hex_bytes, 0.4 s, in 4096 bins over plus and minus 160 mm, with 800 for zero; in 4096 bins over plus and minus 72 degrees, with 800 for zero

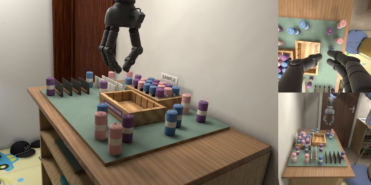R -45 122 704, 0 100 0, -82 0 -57, 14, tips 0 -19 177, 15 17 178, -15 17 178. Base. Camera 339, 2 28 96, 100 -8 0

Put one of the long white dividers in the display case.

7DE7B481A7F6805800E8D80080080080080080080080080080BD6A80E
